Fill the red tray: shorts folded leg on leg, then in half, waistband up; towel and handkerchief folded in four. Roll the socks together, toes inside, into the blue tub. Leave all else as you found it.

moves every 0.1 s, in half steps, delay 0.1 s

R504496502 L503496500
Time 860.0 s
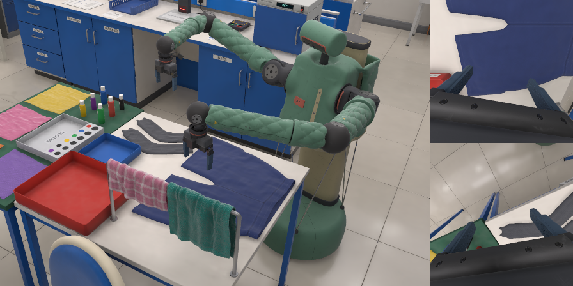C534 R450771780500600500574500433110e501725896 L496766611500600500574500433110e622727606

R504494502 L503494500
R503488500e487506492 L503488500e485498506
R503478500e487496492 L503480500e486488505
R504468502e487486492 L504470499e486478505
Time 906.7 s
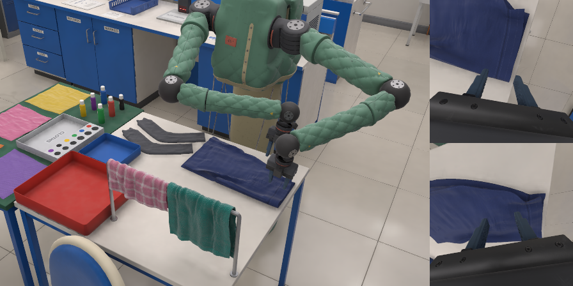C534 R578788650481597488586511451051e468728692 L575788608497598521587513453052e684705656

R539518461 L500520493504500499500
R534520465 L499520496
R534522465 L499522496503500500500
R528528467e552506496 L501528494
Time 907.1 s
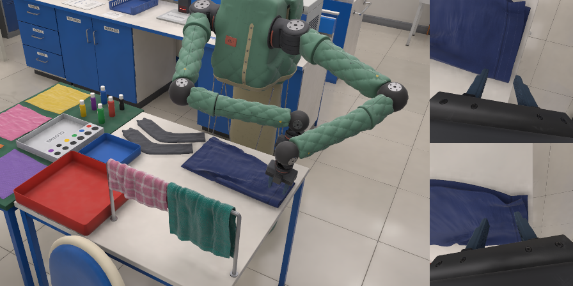C534 R586794641481597488586511451051e478730691 L575794606497597524587514453052e682707654

R525534469 L502534496502500499500
R520538473 L502536496
R513538478 L502536499
R508530484498500501500 L500528500
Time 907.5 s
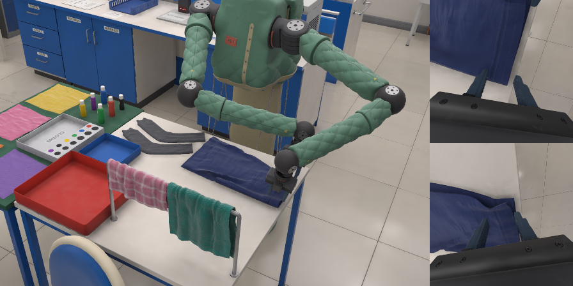C534 R591802634481597488586511451051e486732691 L576802605498597525587514453052e680710653

R504520492 L501518502
R502508499 L500506503
L500500503
R500496503
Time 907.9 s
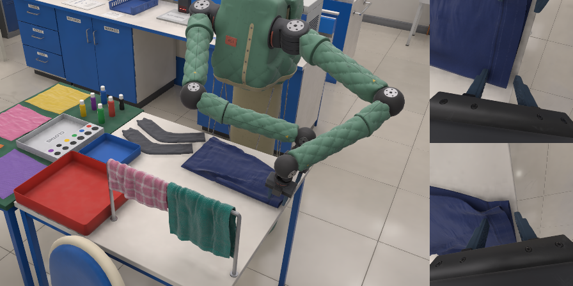C534 R592805633480597487586511451051e488733692 L576805604498597525587514454052e680711653

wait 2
R500500503 L500500503
R500504503 L498502504
R500504503 L498504504
R500504503 L498504504e490502493
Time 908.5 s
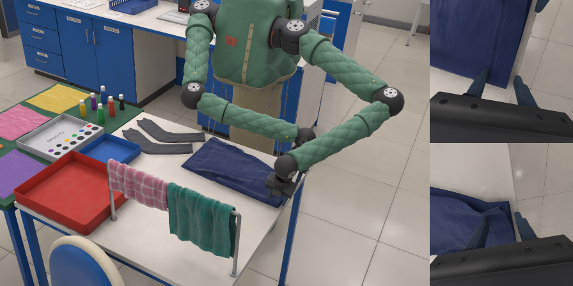C534 R592806633480597487586511451051e488734692 L576806605498597525587514454052e679711653

R500504503 L500504503
R498504504 L498502501
R498502504 L498504504
R500502503 L498504504
